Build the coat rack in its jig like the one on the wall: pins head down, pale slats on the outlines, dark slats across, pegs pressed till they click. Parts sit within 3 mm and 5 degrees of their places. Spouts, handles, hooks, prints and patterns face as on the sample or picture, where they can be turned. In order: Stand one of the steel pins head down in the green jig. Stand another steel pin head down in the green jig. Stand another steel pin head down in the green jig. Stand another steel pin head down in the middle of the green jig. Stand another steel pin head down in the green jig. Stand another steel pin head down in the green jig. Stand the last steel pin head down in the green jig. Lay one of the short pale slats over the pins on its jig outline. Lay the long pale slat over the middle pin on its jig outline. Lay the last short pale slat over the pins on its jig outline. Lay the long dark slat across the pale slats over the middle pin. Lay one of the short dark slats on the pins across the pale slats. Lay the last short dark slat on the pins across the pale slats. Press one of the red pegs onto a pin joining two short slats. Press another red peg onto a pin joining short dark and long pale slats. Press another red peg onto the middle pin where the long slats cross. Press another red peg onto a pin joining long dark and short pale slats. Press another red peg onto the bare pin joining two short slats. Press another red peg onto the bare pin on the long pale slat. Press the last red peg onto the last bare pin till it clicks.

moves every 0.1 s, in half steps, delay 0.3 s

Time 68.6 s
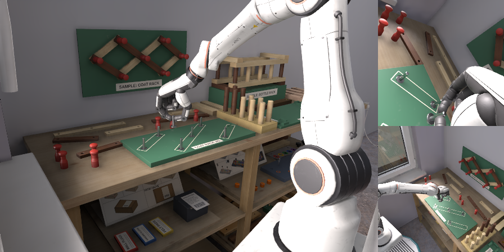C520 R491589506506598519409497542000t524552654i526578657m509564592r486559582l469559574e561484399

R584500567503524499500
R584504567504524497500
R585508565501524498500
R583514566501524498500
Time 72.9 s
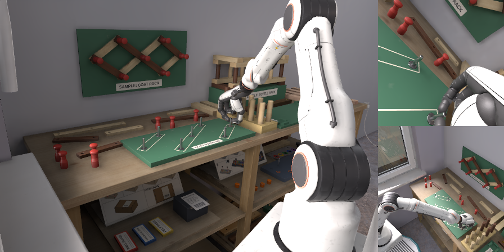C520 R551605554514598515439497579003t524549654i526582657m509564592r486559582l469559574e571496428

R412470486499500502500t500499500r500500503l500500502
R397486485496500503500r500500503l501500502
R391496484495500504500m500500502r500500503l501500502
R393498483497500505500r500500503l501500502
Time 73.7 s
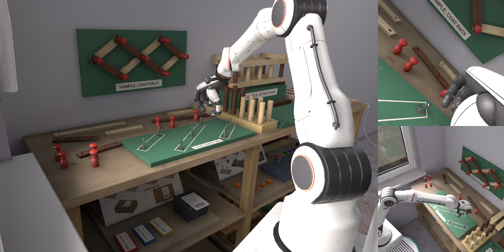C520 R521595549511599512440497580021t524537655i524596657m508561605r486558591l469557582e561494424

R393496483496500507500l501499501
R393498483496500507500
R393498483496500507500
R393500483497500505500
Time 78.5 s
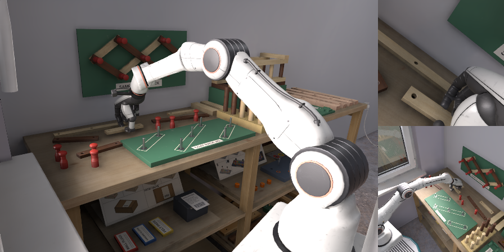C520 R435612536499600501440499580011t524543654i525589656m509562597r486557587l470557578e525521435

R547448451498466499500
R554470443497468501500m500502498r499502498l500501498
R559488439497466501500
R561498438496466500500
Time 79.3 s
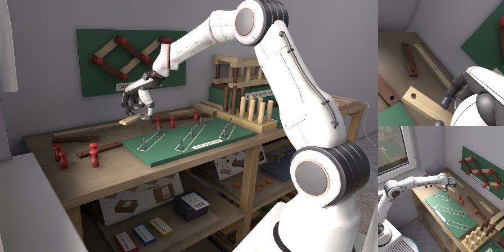C520 R453593517498600502413498549012t524543654i525589656m509564589r486560580l469559572e542499422

R536520463496488498500
R520514479
R510508490
hold
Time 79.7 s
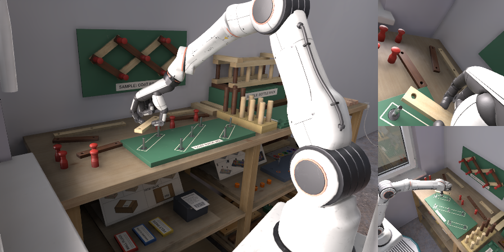C520 R465596504498600501405498531012t524543654i525589656m509564589r486561579l469559572e550492416

hold
hold
R500504500500502500500
R497510501499504502500
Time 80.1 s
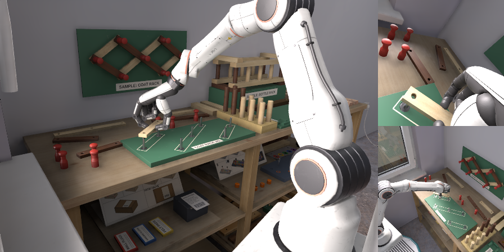C520 R468598501499600500404499529012t524543654i525589656m509564589r486561579l469559572e551492415

R498514499
R500514500
R503520499
R503526499
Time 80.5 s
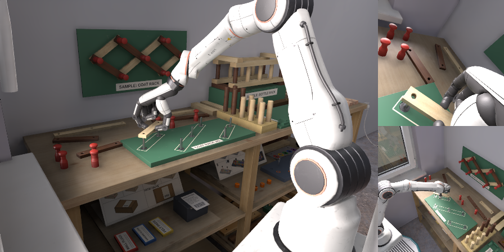C520 R468599502498600499405499531012t524543654i525589656m509564589r486561579l469559572e550492416

R501530498
R500528500
R501524498
R501520498
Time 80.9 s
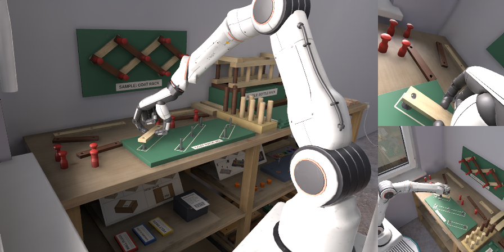C520 R468604502498600499405499531012t524543654i525589656m509564589r486561579l469559572e549493417

R501510498
hold
hold
R501498498t502516494i502484493
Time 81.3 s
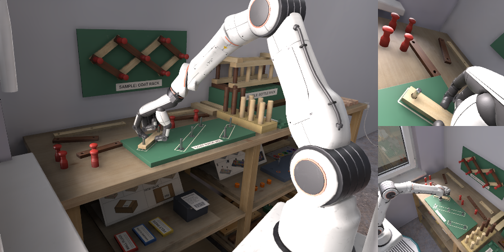C520 R468610502498600499405499531012t524543654i525589656m509564589r486561579l469559572e548495419

R501500498t501505498i501494498
Rt500499500i501500500
R501496498t500499500i501501500
R501482498t500498500i500502500
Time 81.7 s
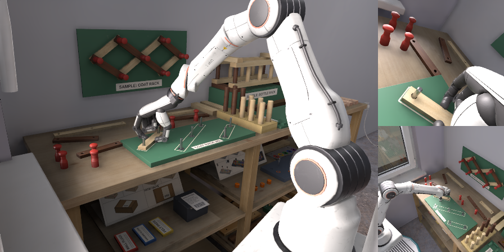C520 R468610502498600499405498531012t524543654i525589656m509564589r486561579l469559572e548495420

R499462502i499502500
R493442512504500497500t499494501i499506499m500499502r500499502l500499502
R485436524506502494500t498489503i498511502m500499508l501496504
R476442535510504490500t495487512i497515513m500497510r500497508l500499506
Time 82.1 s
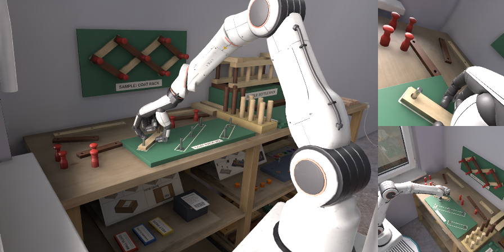C520 R468609501498600499405498531016t524541655i526591657m509564589r486561579l469559572e548494419

R471454541516506484500t497487518i497512520m500499510r500498506l501499504
R466470545519508481500t500485517i499510515m500500507r500496506l501499508
R464482549523508483500t502484509i500514507m500501505r500498505
R464492549523508483500t501484502i500519502
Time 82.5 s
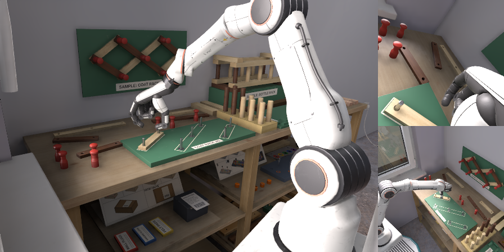C520 R464597507502600504405501532032t522530660i523603662m509562597r486559583l469556576e548494417

R462498552524508481500t502482500i500520501r500500503l501500502
R462502552524508481500t502481500i500518500r500501502
R462502552524508481500t499484500i500512500r500501502
R463502551523506483500t498490499i500510499
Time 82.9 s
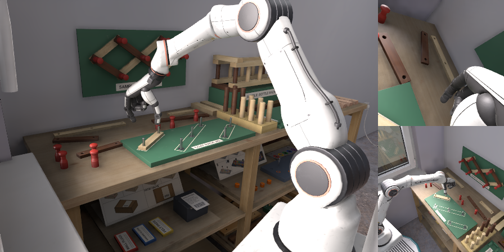C520 R458592518516597517408509539062t522509677i521623678m509562605r486556591l470555583e541498420

R462508552524506481500
R465522552524506481500
R466532550520506484500
R472534544515504490500
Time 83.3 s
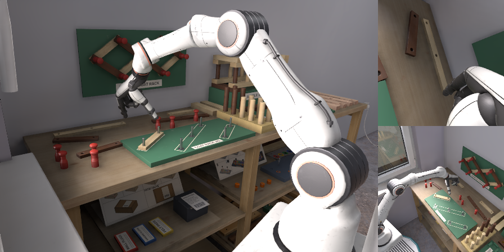C520 R450593531531590530413515546094t522488676i521644678m509562605r486557593l470555585e530507425

R480526532510502494500
R491514516
hold
hold
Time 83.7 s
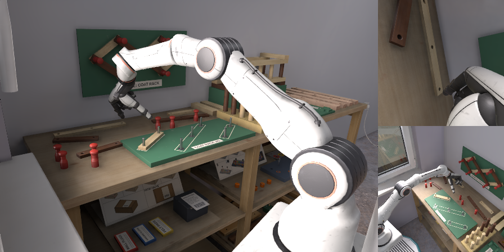C520 R443598542543581539417518553095t522487676i521644678m509562605r486557593l470555585e519523431

hold
hold
hold
R500500500
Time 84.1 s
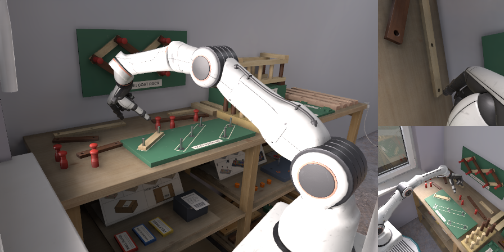C520 R442600544544580541417518553095t522487676i521644678m509562605r486557593l470555585e517526432

hold
hold
hold
R504506497
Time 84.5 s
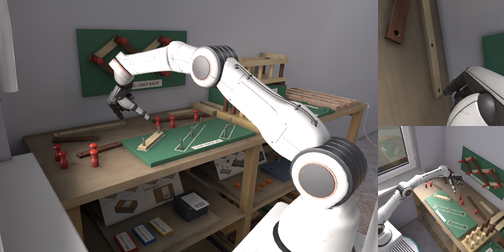C520 R442600544544580541417518553095t522487676i521644678m509562605r486557593l470555585e517526432

R504514497
R503518499
R501514498
R504506493500502500500
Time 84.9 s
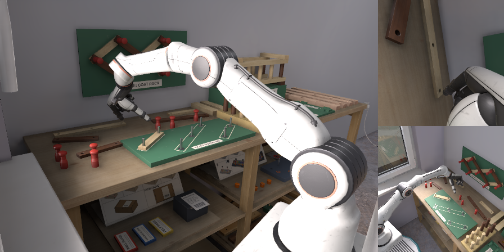C520 R442601544544580541417518553095t522487676i521644678m509562605r486557593l470555585e517527432

R507498488500506500500
R510498482500510500500
R511498476500514500500
R514498471500518500500
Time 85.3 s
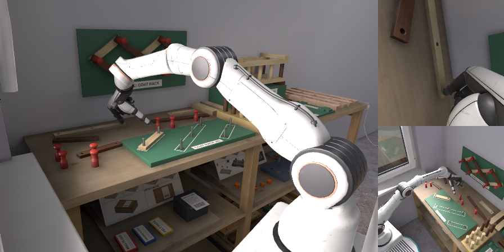C520 R442604543544580541418518554095t522487676i521644677m509562605r486557593l470555585e517527432

R517498468500520500500
R518498467500520500500
R520498468498522499500
R522498469499522497500
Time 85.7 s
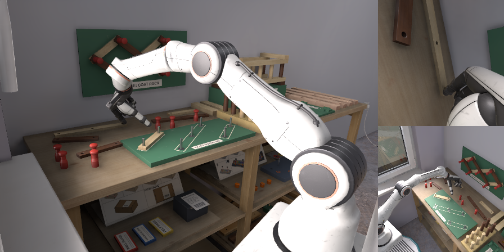C520 R445604538548580535425517563095t522487676i521645677m509562605r486557593l470555585e517524430

R524500468499522497500
R524496468501520498500
R529496468500520500500
R532498470498522499500
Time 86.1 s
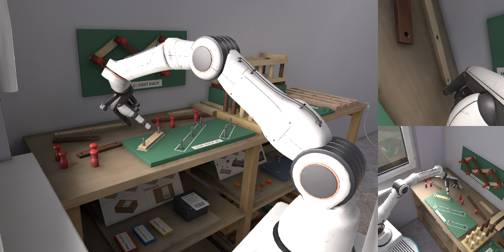C520 R450604531554580527436518575095t522487676i521644677m509562605r486557593l470555585e517520426

R537498470499522497500
R542500468499520497500
R549498470498518499500
R556498473498518499500
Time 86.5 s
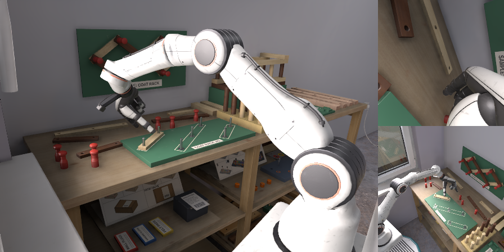C520 R456604524557580518449517584095t522487676i521645677m509562605r486557593l470555585e518516423

R555498478498514499500
R551498482498510499500
R541496488499506497500
R523486495501504498500
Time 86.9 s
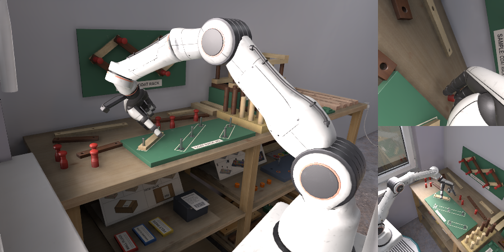C520 R467604517559580511460517590095t522487676i521644678m509562605r486557593l470555585e521511420

R508476498
R503480499
R501490498498500499500
hold
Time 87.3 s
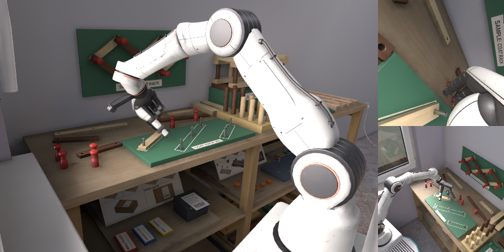C520 R474602515560580508464517592095t522487676i521644678m509562605r486557593l470555585e526506418

R500498500
R499498502
R492488507499498502500
R482478515498496504500
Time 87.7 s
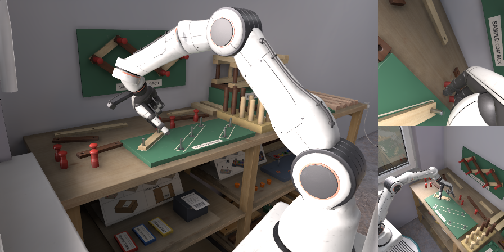C520 R474600515560580508464518592095t522487676i521644678m509562605r486557593l470555585e526505418

R470468527496488507500
R458466536492480511500
R448474545489476517500
R444488549489474519500
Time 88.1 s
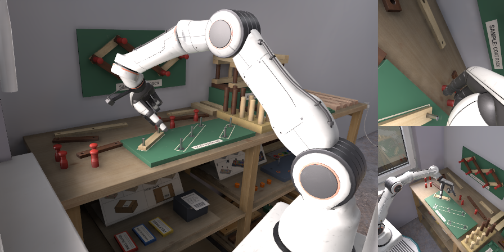C520 R471597517558581508462519591095t522487676i521644678m509562605r486557593l470555585e525506419

R443496551489474519500
R441498550489474519500
R445510547489474519500
R450522546492478519500
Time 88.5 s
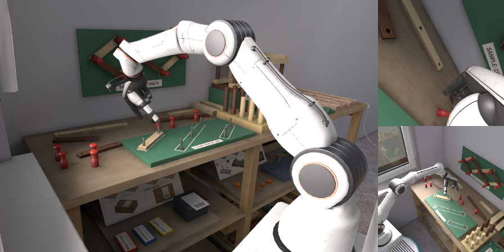C520 R458594527548587511444521580095t522487676i521644678m509562605r486557593l470555585e524511424

R463526534495486513500
R474522522
R487512511500498504500
R495504504
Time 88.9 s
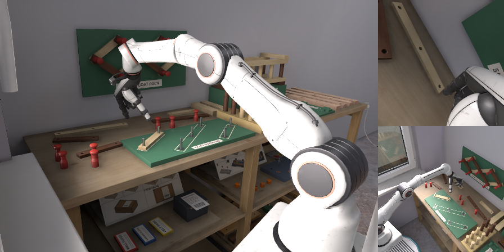C520 R446597537536593511429520568095t522487676i521644678m509562605r486557593l470555585e521525434

hold
R501498498
hold
hold
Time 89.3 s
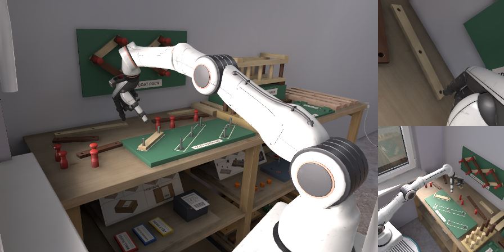C520 R443600539534594510428519566095t522487676i521644678m509562605r486557593l470555585e519532438

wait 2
R500506500
R496514503
R499516502
R500510500
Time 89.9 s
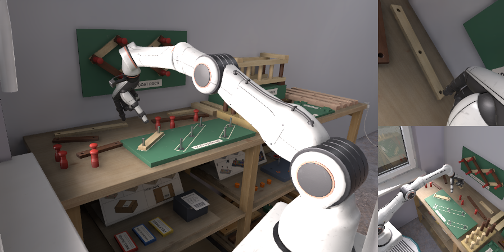C520 R443600539533594511427518566095t522487676i521644678m509562605r486557593l470555585e519532438

R501508498
R501510498
R506506494502502501500
R508502489500506500500
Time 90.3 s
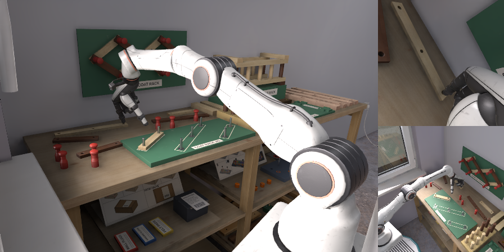C520 R442603540533594510428518566095t522487676i521644678m509562605r486557593l470555585e518534438

R512502482500510500500
R514502478498514499500i501502499
R519500474499516497500
R522500473499518497500i501503499
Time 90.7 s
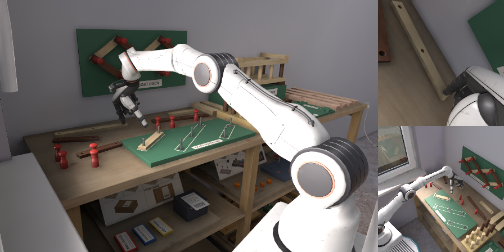C520 R443604539533594511429517568096t522487676i521645677m509562605r486557593l470555585e519531437

R523500471498518499500
R522500473498518499500i501506498
R523500474499518497500
R526500473499518497500
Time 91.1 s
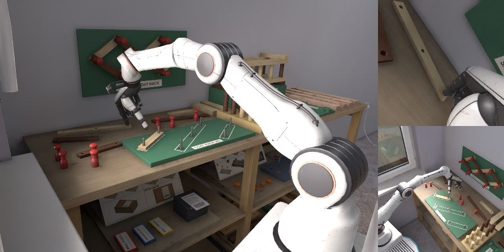C520 R446604534534594507437517576095t522487676i521643678m509562605r486557593l470555585e520524433

R530500473496518498500
R533500473496518498500
R537500474499518497500
R542500473499518497500i501504499
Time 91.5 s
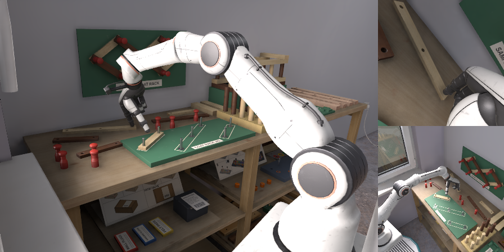C520 R451604528534594503448516584096t522487676i522646677m509562605r486557593l470555585e522517429

R547500476496516498500
R549500477496514498500i500503499
R552500480497512496500
R553500483497510496500i500499500
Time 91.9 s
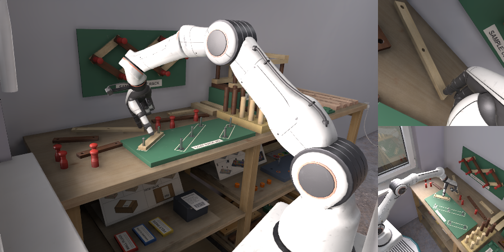C520 R459604522534594498460516590097t522487676i522647677m509562605r486557593l470555585e526510425

R548500487498508499500i500498500
R539498492i500498500
R523486495496502498500
R508476498
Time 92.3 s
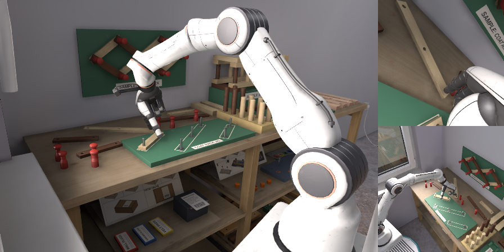C520 R470604518534594495469517593098t522487676i522650676m509562605r486557593l470555585e531504421

R500478500
Ri500505499
R501498498
hold
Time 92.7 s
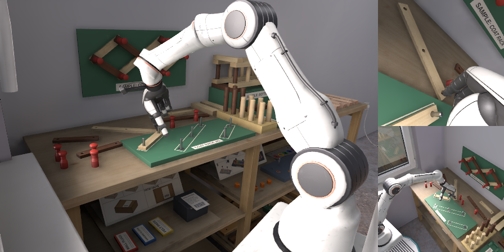C520 R475602517534594493471518594094t521487676i522642678m509562605r486557593l470555585e534501420

hold
hold
hold
hold
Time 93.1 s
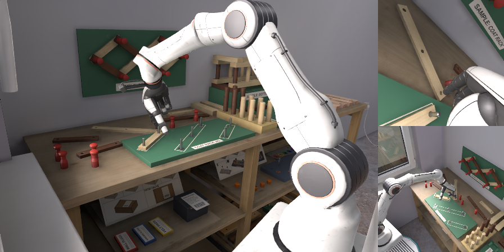C520 R475601517535594493471518594097t521486676i522646677m509562605r486557593l470555585e534501420

R503496499
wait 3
R487492507502502501500t500508501i500491501
R471486516503504504500t500513501i500485501
R457482524504510509500t500514501i500486501
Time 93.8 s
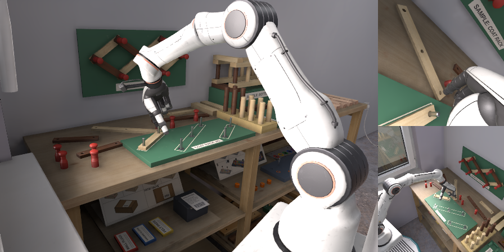C520 R475600517535594493471518594097t521486676i522646677m509562605r486557593l470555585e534501420

R451484528507514513500t500511500i500488500
R447488530508518515500t500511500i500488500
R444494531508518518500t500511500i500489500
R446498532508518518500t500510500i500488498
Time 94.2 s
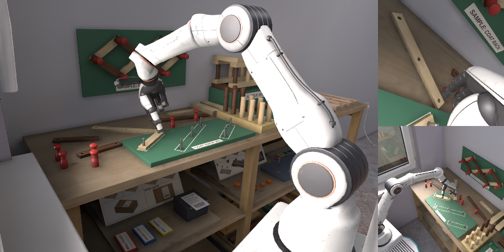C520 R469598520531595493474516595077t522499677i522632678m509562605r486557593l470555585e531504422

R446500532510520519500t500509500i500488492
R447506530511520517500t500508498i501488484
R449514527509518516500t500509493i502489482
R454530525508518518500t500510485i502490488
